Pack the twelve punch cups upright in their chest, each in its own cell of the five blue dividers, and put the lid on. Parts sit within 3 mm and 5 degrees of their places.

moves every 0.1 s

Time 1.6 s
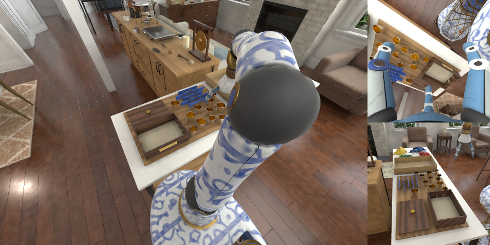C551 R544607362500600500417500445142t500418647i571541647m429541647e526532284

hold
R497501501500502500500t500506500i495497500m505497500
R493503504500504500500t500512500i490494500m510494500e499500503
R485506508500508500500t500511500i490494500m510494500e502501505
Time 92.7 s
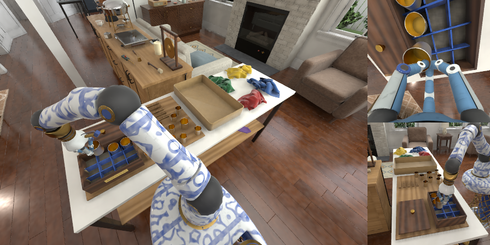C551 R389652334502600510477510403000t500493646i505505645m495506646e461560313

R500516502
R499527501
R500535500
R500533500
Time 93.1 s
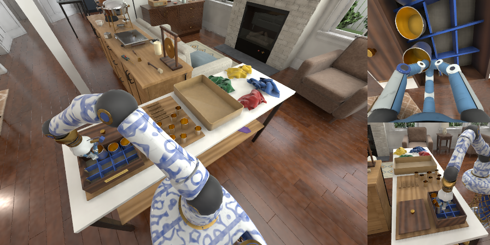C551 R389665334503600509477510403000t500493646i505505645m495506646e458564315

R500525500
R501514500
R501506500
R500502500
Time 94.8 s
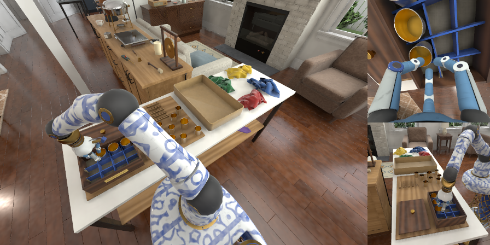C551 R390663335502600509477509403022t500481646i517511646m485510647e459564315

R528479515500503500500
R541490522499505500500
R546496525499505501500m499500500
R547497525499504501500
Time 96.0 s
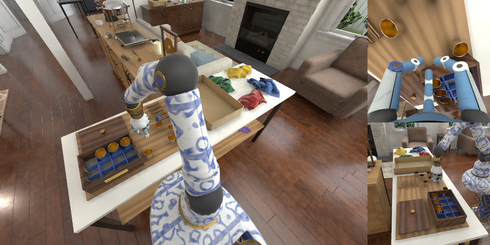C551 R449658365500600504457504410023t500480646i517511647m483510646e495545320

R546501524499504499500
R547501525499505499500
R546501525499505500500
R546502525499505500500
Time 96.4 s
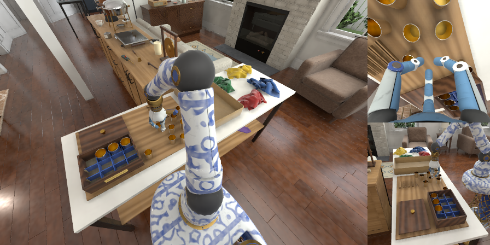C551 R470659376500600502450502413023t500480646i517511647m483510646e505545323

R546504525499505500500e515503507
R546506524499504500500
R545509523499504500500
R541511522500504500500
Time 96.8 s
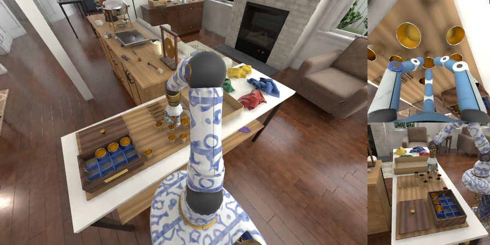C551 R490662386500600500445500417023t500480646i517511647m483510646e512547327

R530513516500504499500
R519512510
R509509504
R503506501
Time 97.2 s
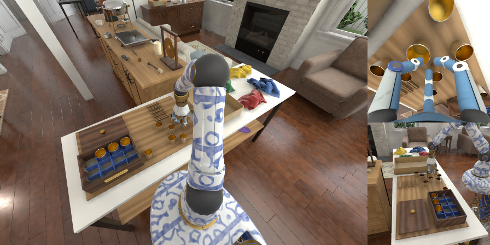C551 R498667390500600500443500418023t500480646i517511647m483510646e516550332

hold
hold
hold
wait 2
R499503500t500504500i496497500m504498500
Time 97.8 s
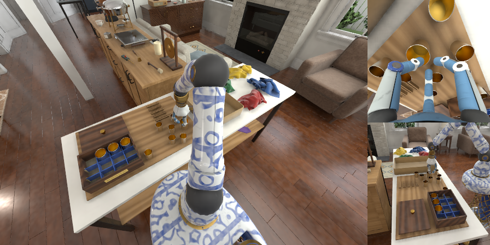C551 R497667390501600500443501418023t500481646i517510647m483510646e516551332

R499508500
R499512500t500504500i496497500m504498500
R499513499t500504500i496497500m504498500
R500510499t500504500i496497500m504498500
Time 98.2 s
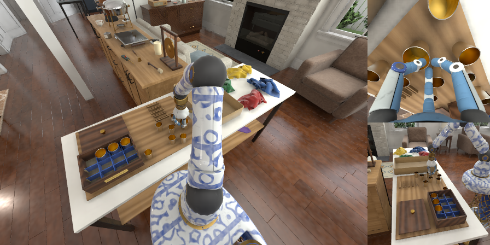C551 R497673390501600500443500418012t500486646i512507647m488507647e515553334

R500505500t500504500i495497500m504497500
R500502500t500504500i495497500m504497500
Rt500499500i495497500m504497500
Rt500499500i499500500m505497500
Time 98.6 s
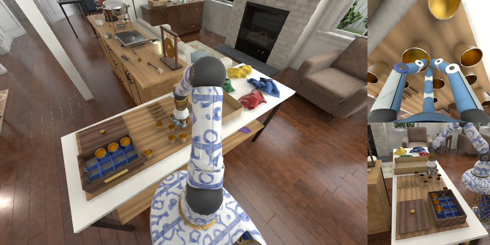C551 R497673390501600500443501418004t500488647i507504647m492505647e515553335

Rt500506497i494496496m506497496
Rt500516492i483490488m515491489
R500498500t500522487i475485479m524486479
R500492500t500522486i474485477m526485477
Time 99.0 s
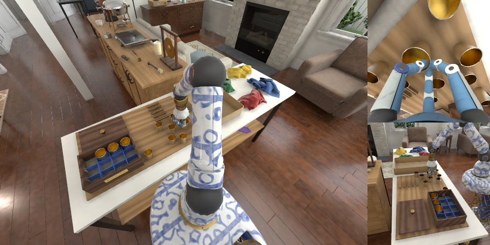C551 R497673390501600500443500418000t500490646i505503645m494504645e515553335

R500484500
R498471499m525485479
R493461496500498501500
R479464488500492501500
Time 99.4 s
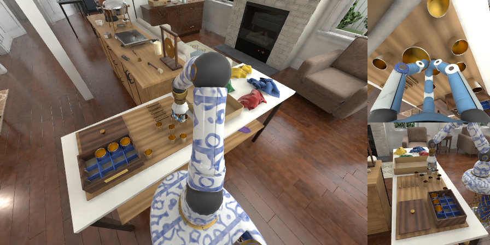C551 R494660389500600501445500417000t500491646i505503645m494503645e515548329

R466474481500487500500
R458483477501485500500
R456488475501485501500
R456492475500484501500
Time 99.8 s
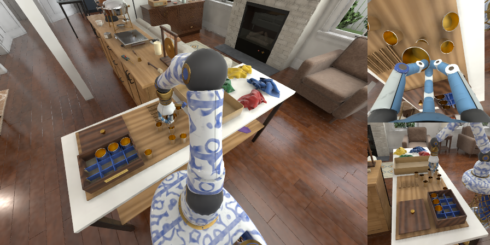C551 R476652379499600502465501406000t500491646i505503645m494503645e511543321

R455494475500484501500
R454496475501484501500
R455496475501483501500
R455497475501483501500
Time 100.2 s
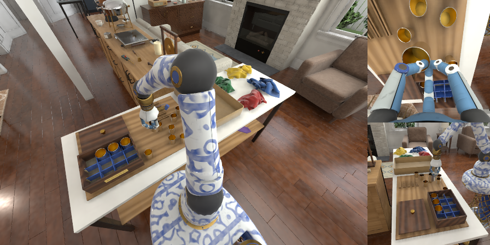C551 R456651368498600503490502400000t500491646i505503645m494503645e505542318

R455498475501484501500
R454499474501484501500
R455500475501484501500
R455499475501484501500
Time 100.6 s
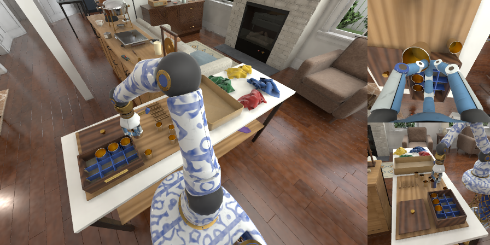C551 R435651357496600504515504401000t500491646i505503645m494503645e497543318

R455499474502484501500
R455499474502484501500
R454500474502483501500
R455500475502483500500
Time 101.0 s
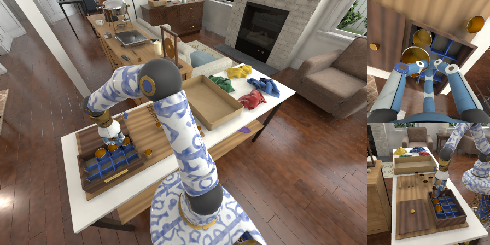C551 R415651345495600505540507408000t500491646i505503645m494503645e487547320

R455500475502484500500
R455500475502484501500
R455500475501484501500
R457500475501485501500
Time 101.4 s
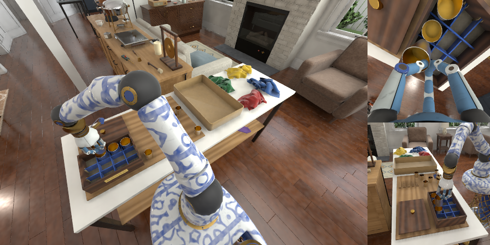C551 R395651335494600506561508421000t500491646i505503645m494503645e474555320

R460500477502485501500
R469500482502488501500
R478501488501492501500
R488501494501496501500
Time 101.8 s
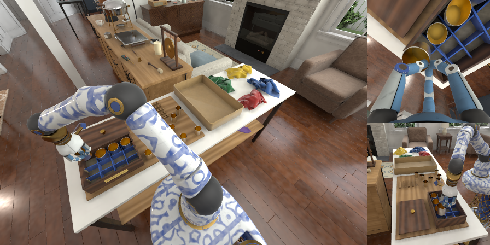C551 R382652328493600507573510432000t500491646i505503645m494503645e464561318

R494500497
hold
R500500500500499500500
R501500500
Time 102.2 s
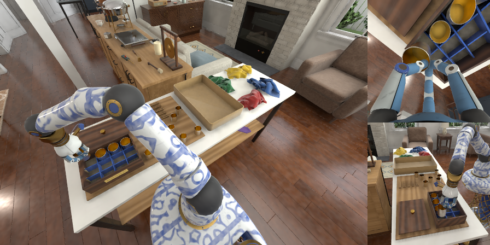C551 R381652327493599507573510433000t500491646i505503645m494503645e462562318

hold
hold
R500507499
R500516498501500499500
R500527499
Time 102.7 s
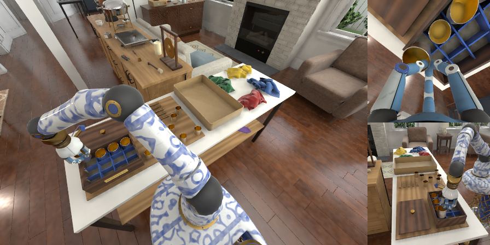C551 R382656327493600508573510433000t500491646i505503645m494503645e461564318

R500535499
R501533500
R501526500
R500515500
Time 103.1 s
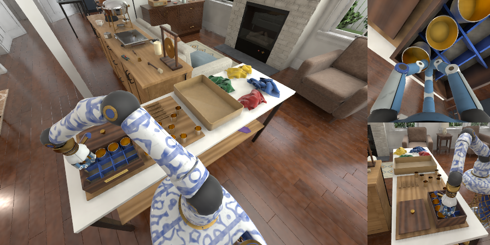C551 R382669327494600508573510433000t500491646i505503645m494503645e457569320

R500507500
hold
hold
R500499500
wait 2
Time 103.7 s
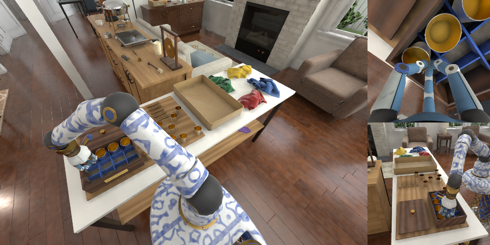C551 R382672327494599508573510433000t500491646i505503645m494503645e457570320

R500500500500501500500t500511494i486492491m514492491
R500500501t500501500i499500500m501500500
Rt500499500i501500500m499500500
Rt500499499i501501499m499500499
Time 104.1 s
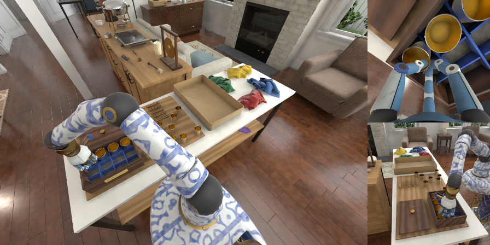C551 R382672327494600508573510432003t500488646i506504646m492505646e457570320

Rt500498499i501500499m499500499
R500498500t500498499i502501499m498501499
R500492500t500492500i510505500m492504500
R501485500t500493501i511506501m492505501
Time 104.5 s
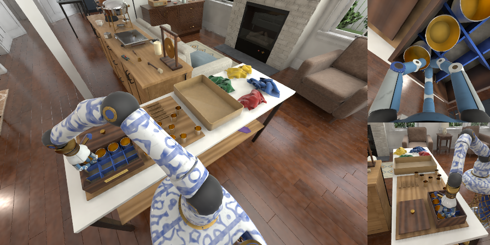C551 R382669327494599508573510432013t500483646i512507645m488507645e457569320

R505474503500502500500i508504501
R511468509499505500500m496502501
R524476519498510500500
R535490528498514500500
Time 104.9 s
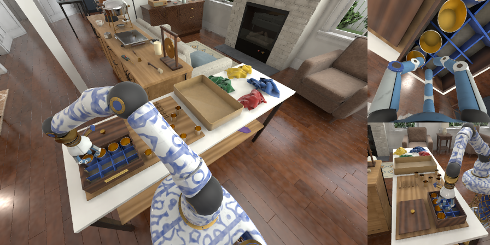C551 R389659333494600507565509425023t500480646i517510646m483510646e464562320

R540497532498516500500
R541499533498517500500
R540500533498517500500
R540500532498517499500
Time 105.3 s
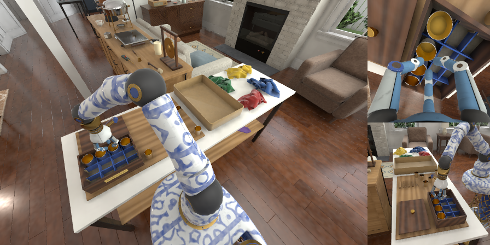C551 R407659347495600506543507410024t500480647i517510646m483510646e476556324

R541500532498517499500
R541500533498517500500
R541499533499517500500
R541499533499517499500
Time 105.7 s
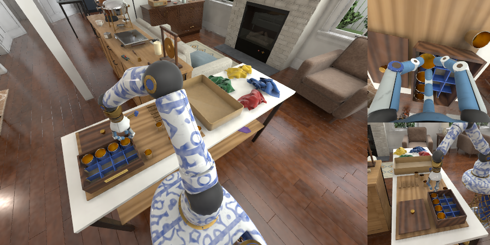C551 R425658361496600504518505402024t500480647i517510646m483510646e487552326

R540500532499516499500
R539500532498516499500
R540500533498517499500
R541500533499517500500
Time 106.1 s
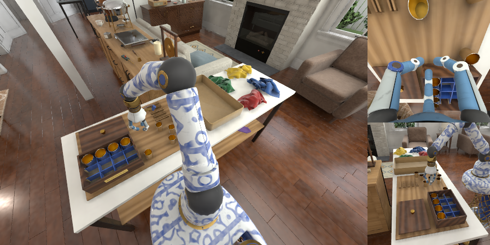C551 R443658376498600503493502400024t500480647i517510646m483510646e495551329

R541500533499517500500
R540499532499517499500
R540500532499517499500
R540500532499517499500
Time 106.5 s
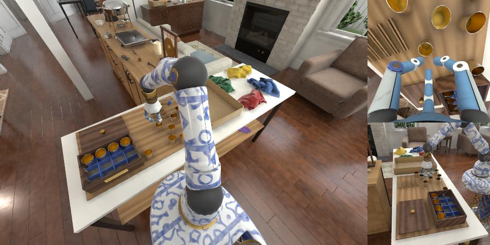C551 R461658390498600501467501406024t500480647i517510646m483510646e503552333

R540499532499516499500
R540501532500516499500
R536509529500515499500
R530517524500513499500
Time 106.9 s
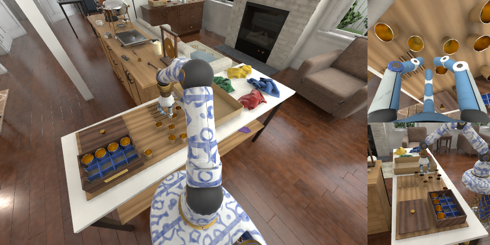C551 R478661403500600500446500416024t500480647i517510646m483510646e508557338

R518521515500508499500
R507520506
R501514501
R500507500
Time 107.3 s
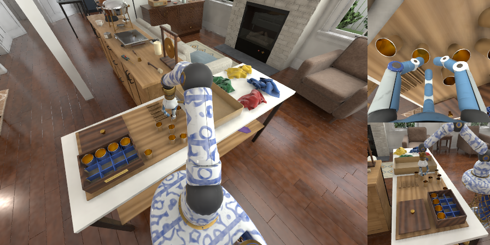C551 R481668405500600500442500418024t500480647i517510646m483510646e509562343

hold
R500500500
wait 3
R500503499t500505500i497498500m504498500
R499506499
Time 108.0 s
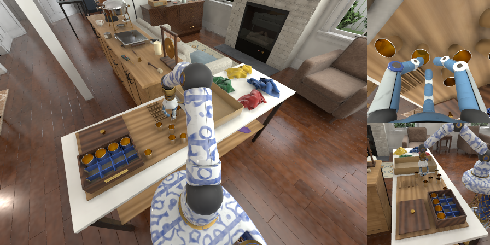C551 R481669405500600500442500418022t500481647i517510646m483509647e509562343

R499510499t500505500i497498500m504498500
R499511499t500505500i496498500m504498500
R500509500t500505500m504498500
R500505500t500505500i496498500m504498500
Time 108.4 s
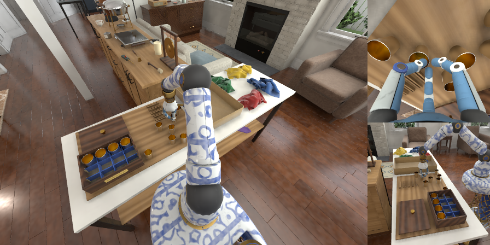C551 R481674405500600500442500418011t500488647i513507646m488507647e508564345

Rt500505500i496498500m504497500
Rt500501500i496498500m505497500
R500500500i496498500m500500499
Rt500508496i492495495m509495494
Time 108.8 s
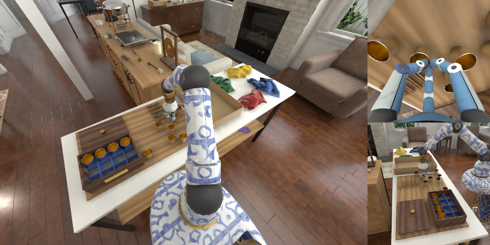C551 R481674405500600500442500418005t500490647i509506647m491506647e508564345

Rt500516491i485490489m517490488
R500498500t500521487i480487483m523486483
R500491500i483487486m520485485
R499483498500501500500m520486485
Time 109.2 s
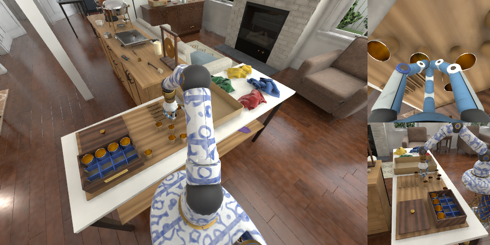C551 R481673405500600500442500418000t500492646i506505645m495505645e508563344

R495473492500503500500t500516491i484489488m517488487
R489464485500505500500t500514492i487491490m514490489
R482465475500509499500t500516491i485490489m516488488
R476471467500512498500t500518489i482488486m518487485
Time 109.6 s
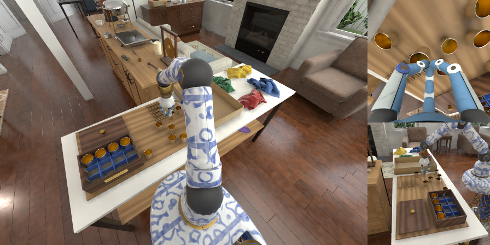C551 R476659398501600501436501423000t500492646i506505645m495505645e507554336

R473479462499514498500t500519488i481488485m519486484
R471485459499515498500
R470491458500515498500t500519489
R469494457500516499500
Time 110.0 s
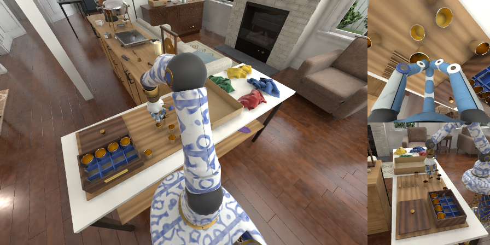C551 R464652381504600501421504439000t500492646i506505645m495505645e500546324

R469497456500516499500
R470499457500515498500
R469500457500516498500
R469500457500516498500
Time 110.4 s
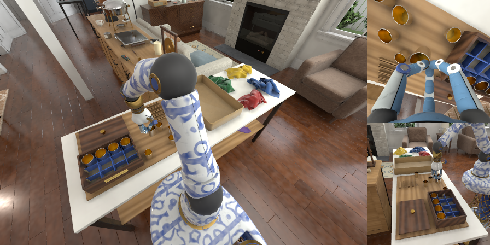C551 R450651362507600501408506461000t500492646i506505645m495505645e493542315

R469500457501515499500
R469500457501515499500
R471500458500515498500
R473501461500515498500
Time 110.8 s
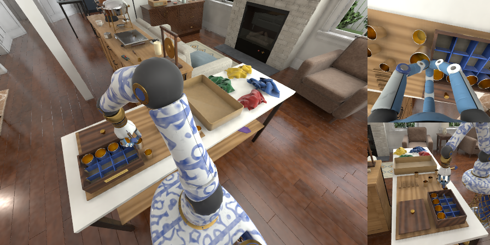C551 R436652343510600501402509483000t500492646i506505645m495505645e486542308

R478501470501512499500
R485501479501508500500
R492501488500504500500
R496500495
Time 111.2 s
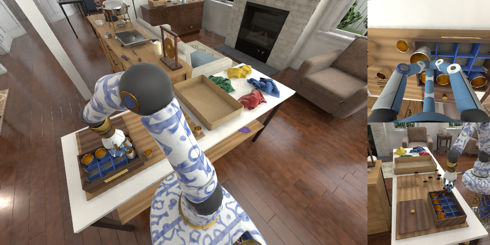C551 R429652333511599501401511496000t500492646i506505645m495505645e482542305

R499500498
hold
hold
R500499501500501500500
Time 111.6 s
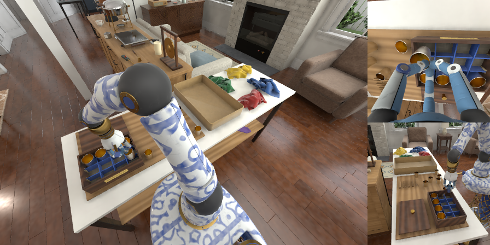C551 R429652333511599501401511496000t500492646i506505645m495505645e482542305

hold
hold
hold
R500507500500500501500
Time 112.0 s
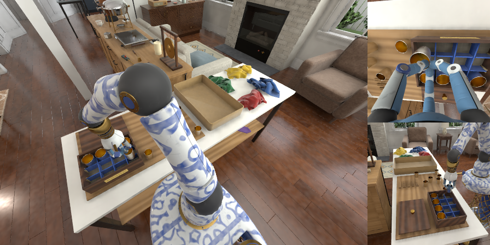C551 R429653333510599501401510497000t500492646i506505645m495505645e482542305

R500517500501500502500
R501528500
R501535500
R500533500
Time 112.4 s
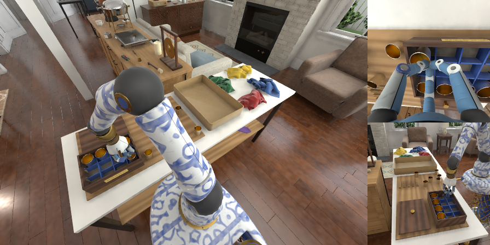C551 R429666333509600501400509497000t500492646i506505645m495505645e478546308

R500526499
R500515499
R500507500
hold
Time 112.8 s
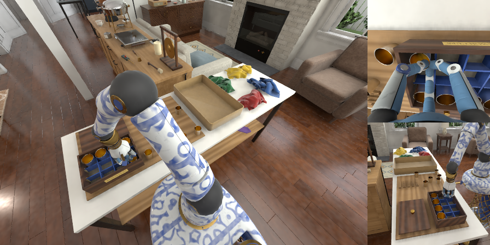C551 R429672333509600501400509497000t500492646i506505645m495505645e474549311

hold
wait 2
R500500500t500514492i486490490m515490489
Rt500505498i495497497m505496497
Rt500499500i501500500m499500500
